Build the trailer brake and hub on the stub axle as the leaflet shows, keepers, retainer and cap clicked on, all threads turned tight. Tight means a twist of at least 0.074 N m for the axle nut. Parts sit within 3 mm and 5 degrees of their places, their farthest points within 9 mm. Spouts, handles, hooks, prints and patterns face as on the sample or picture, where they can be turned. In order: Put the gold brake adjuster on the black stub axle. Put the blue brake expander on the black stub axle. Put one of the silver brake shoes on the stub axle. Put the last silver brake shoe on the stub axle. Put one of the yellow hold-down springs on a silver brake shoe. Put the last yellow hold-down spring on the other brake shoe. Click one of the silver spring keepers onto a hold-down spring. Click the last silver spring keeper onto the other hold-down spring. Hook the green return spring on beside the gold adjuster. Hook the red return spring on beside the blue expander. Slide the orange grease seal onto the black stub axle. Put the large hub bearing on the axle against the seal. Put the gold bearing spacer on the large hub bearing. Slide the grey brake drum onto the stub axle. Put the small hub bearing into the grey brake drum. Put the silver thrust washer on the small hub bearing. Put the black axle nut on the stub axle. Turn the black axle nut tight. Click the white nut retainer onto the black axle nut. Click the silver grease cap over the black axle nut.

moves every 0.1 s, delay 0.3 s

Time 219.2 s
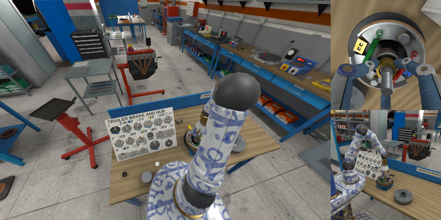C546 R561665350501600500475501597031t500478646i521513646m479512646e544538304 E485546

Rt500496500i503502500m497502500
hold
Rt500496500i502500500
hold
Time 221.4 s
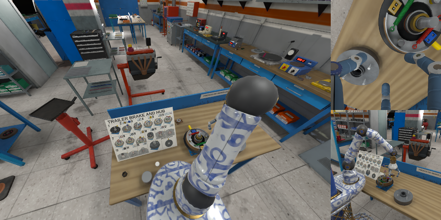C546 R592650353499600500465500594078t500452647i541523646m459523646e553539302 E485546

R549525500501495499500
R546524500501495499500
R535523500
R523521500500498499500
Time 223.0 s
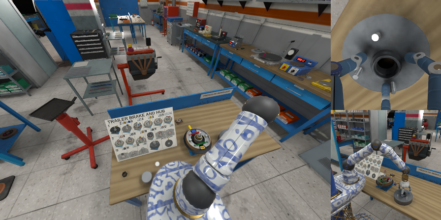C546 R629679353500600500453500588079t500452647i541524646m459524646e581564314 E485546

Rt500505500i496498500m504498500
Rt500505500
Rt500505499i496498500m504498500
Rt500505500i496498500m504498500
Rt500505500i496498500m504498500
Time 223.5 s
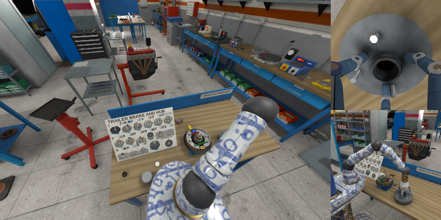C546 R629680353500600500453500588076t500454647i540523646m460523646e581565315 E485546

Rt500505500i496497500m504498500
Rt500505500i496497500m504498500
Rt500500499i496497500m504498500
Rt500499500i500501500m504498500
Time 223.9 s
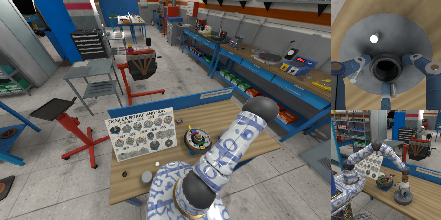C546 R629680353500600500453500588065t500460647i535521647m465521646e581565315 E485546

Rt500508498i491495498m508495498
Rt500523493i475485490m524486490
R500500500t500535485i461477477m538478478
Rt500537483i458476473m541476474
Ri459476474m540476475
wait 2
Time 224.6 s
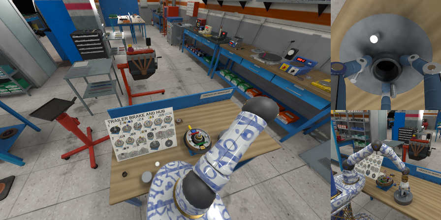C546 R629680353500600500453500588056t500463646i531518646m469518646e581565315 E485546

R500485500
R498471500
R492457499
R483448498500502500500
R474447497500504500500t500535484i460474474
R467451496500505500500
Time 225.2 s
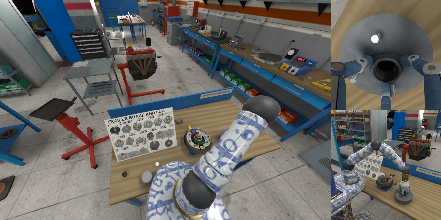C546 R628676353500600500453500588056t500464646i531519646m469518646e580562313 E485546

R463456495500505500500
R460458495500505500500
R457461495500505501500
R454465496500505501500
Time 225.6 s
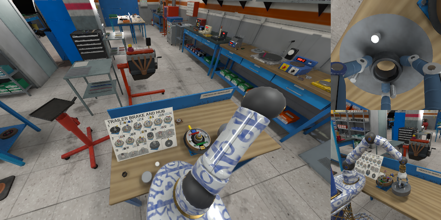C546 R619657352500600500457500590056t500464646i531519646m469518646e569549307 E485546

R451471497499505501500
R448476498499505500500
R447481499500504500500
R446485499500504501500
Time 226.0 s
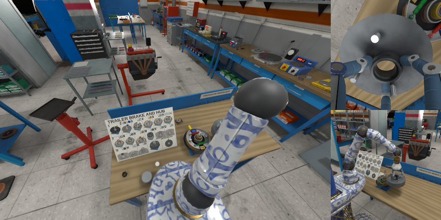C546 R601642351501600501463500593056t500464646i531519646m469518646e554538298 E485546

R447487499500505501500i461473474m540477475
R450489499499505501500
R459495499
R470503499500502501500
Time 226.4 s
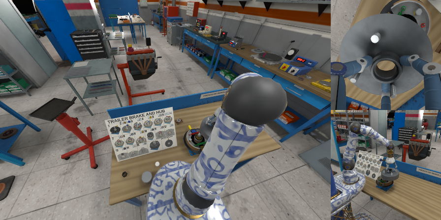C546 R580635350501600500470500595056t500464646i531519646m469518646e543533290 E485546

R485514500
R494522500
R499526500
R500526500i459475474m538475475
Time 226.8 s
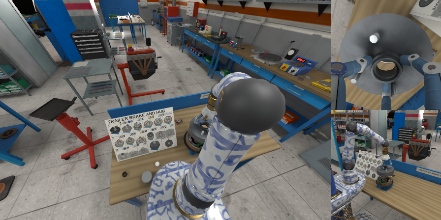C546 R563634350501600500475501597056t500464646i532517646m470519646e537531285 E485546

R500524499
R500521499
R500511499
hold
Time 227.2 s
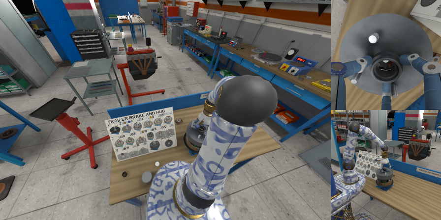C546 R561646350500600500475501597056t500464646i532517646m470519646e539533291 E485546

hold
hold
R500497500
R500498500500501500500
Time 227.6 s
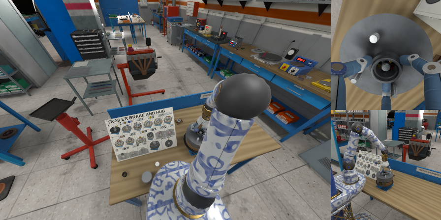C546 R561652350500600500475500597056t500464646i532518646m470518646e541534295 E485546

R500500500500502500500
R500501499
R500502499m538474475
R500502499
R500502500
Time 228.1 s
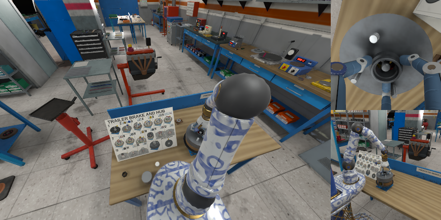C546 R561653350500600500476500597056t500464646i532518646m470518646e541534295 E485546

R500502500
R500502500
R500502499
R500502499
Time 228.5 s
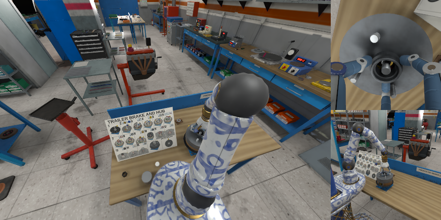C546 R561655350500600500477500597056t500463646i531518646m470518646e541535297 E485546

R500502499
R500502500
R500502500
R500503500
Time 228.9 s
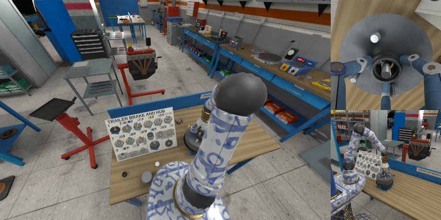C546 R561658350500600499477501597056t500463646i531518646m470517646e542536298 E485546

R500503499
R500502499
R499502499
R499504500
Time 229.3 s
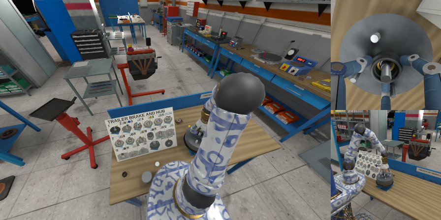C546 R561660350500600500477500597056t500463646i531518646m470517646e543536300 E485546

R500505500
R500505499
R500506499
R500506500i461473474
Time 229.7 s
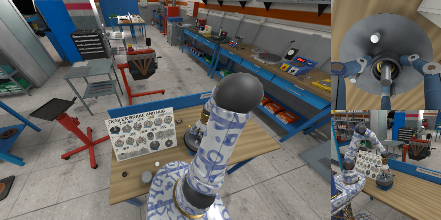C546 R561662350500600500477500597056t500464646i531518646m469517646e543537302 E485546

R500506499
R500506499
hold
hold
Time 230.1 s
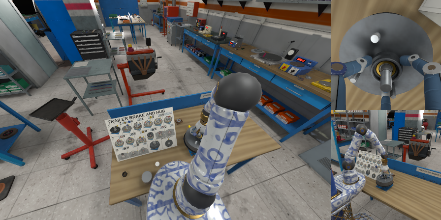C546 R561664350500600500477500597056t500464646i531518646m469517646e544538303 E485546

R500501500i459476475m540477475
Rt500527490i467481484m532482484
R500501499t500510498i488493497m512493497
R500500499t500499500i500499500m500499500
Rt500498500i501500500m499500500
Rt500498500i501500500m499500500
Rt500498500i501500500m499500500
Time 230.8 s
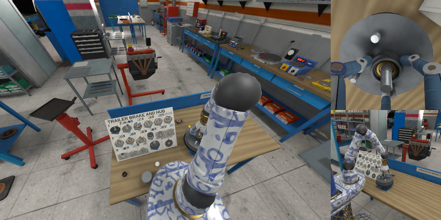C546 R561664350500600500477500597056t500464646i531519646m469518646e544538303 E485546

Rt500496500i503501500m497501500
Ri503501500
R500500500t500499500
hold
hold
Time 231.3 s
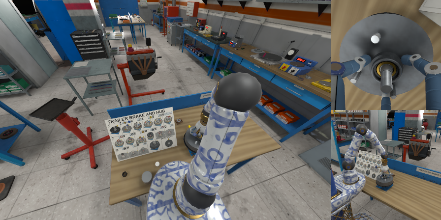C546 R561664350500600500477500597063t500460646i534520646m466519646e544538303 E485546

hold
hold
Rt500499500m499501500
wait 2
R500499500m499501500
R500496500i501500500
R500484500
R500470500t500499500
R500456501
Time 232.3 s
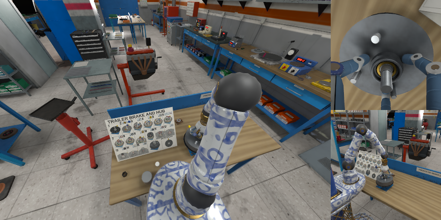C546 R561664350500600500477500597068t500458646i536521646m464521646e544538303 E485546

R500450505t500499501
R500457520499498500500
R500470538499497500500t500502500i498499500m502499500
R500487552500497500500t500505500i496498500m504498500
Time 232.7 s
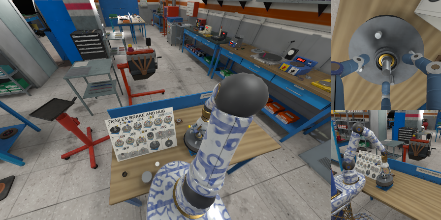C546 R561653350500600500477500597069t500457646i537521646m463521646e541534295 E485546

R499498557500497500500t500505499i494497499m505497499e513517539
R499503558500496500500t500515497i481489495m519489495
R500504559501496500500t500502500i498499500m502499500
R499504559501496500500t500511498i488493497m512493497
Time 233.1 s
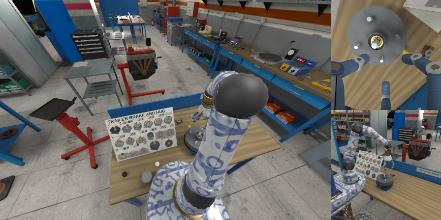C546 R561639363500600499474501597066t500459646i536520646m464521646e540535298 E485546

R497505559501496500500t500494502i508505503m492505503
R493508558501497500500t500495501i507504502
R488511556501497500500
R479517550502496500500
